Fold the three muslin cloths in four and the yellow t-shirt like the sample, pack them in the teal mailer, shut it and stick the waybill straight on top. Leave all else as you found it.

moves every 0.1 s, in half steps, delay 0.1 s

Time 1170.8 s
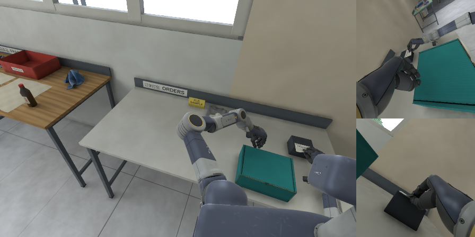C541 R698708422505544590502410544000t516540624i521550625m505549624r488545621l473549609e661704298 L614685411517598492402517497003t515462625i521444626m504444625r487444622l473441609e516620376

hold
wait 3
R497498497
R497498495
R496496491
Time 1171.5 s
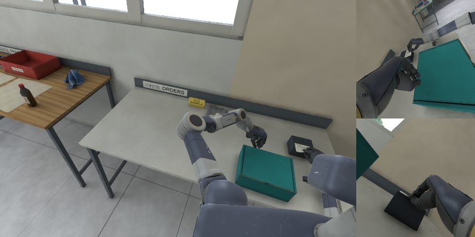C541 R698708422505544590502410544000t515540624i520550625m505549624r488545621l473549609e661704298 L614685411517598492402517497003t515462625i521444626m504444625r487444622l473441609e516620376

R495496489
R495494485
R492494483
R492492481
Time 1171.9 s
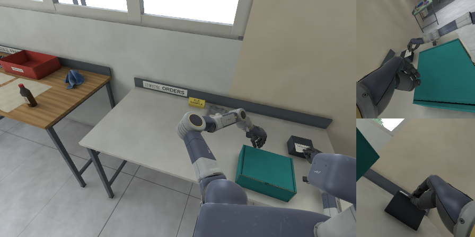C541 R698708422505544590502410544000t515540624i520550625m505550624r488546621l473549609e660705297 L614685411517598492402517497003t515462625i521444626m504444625r487444622l473441609e516620376

R494492481
R494492483
R495492487
hold
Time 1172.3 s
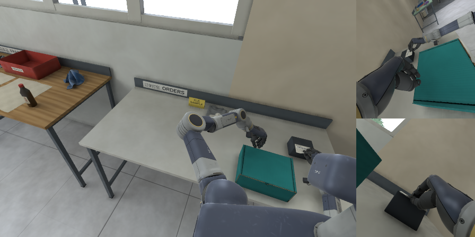C541 R697708420505544590502410544000t515539624i520550625m505549624r488545621l473549609e660706295 L614685411517598492402517497003t515462625i521444626m504444625r487444622l473441609e516620376

hold
hold
L495496505502496498500
L491494516502492498500
L488492529501488496500
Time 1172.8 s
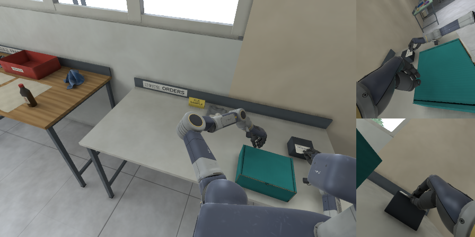C541 R697708420505544590502410544000t515539624i520550625m505549624r488545621l473549609e660706295 L614684413518598493402518495003t515462625i521444626m504444625r487444622l473441609e515620376

L486492540503484495500
L484492549505480493500
L481494555505478493500
L480496558504476491500
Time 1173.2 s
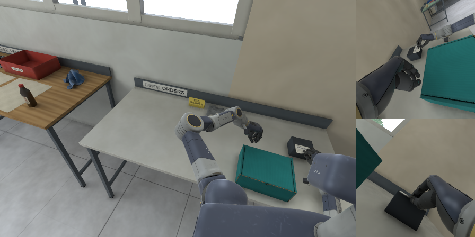C541 R697708420505544590502410544000t515539624i520550625m505549624r488545621l473549609e660706295 L612683421522597496404522485003t515462625i521444626m504444625r487444622l473441609e514621376

L480498558504476491500
Rt503523490i499488495m500497499 L482502557505476493500
L481506555507476492500
L484510549505480493500
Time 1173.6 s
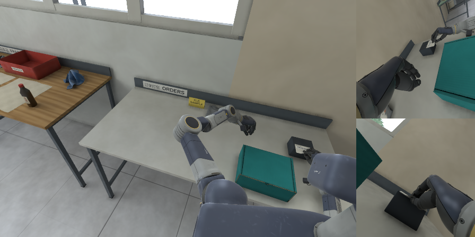C541 R697708420505544590502410544000t515540624i520551626m505550625r488545621l473549609e660706295 L608684437529596505410529467003t515462625i521444626m504444625r487444622l473441609e513625376

Ri500485494m500496498 L485510542505482493500
L488508531503486495500
Ri501483493m500495497 L492504520503490497500
L495500507
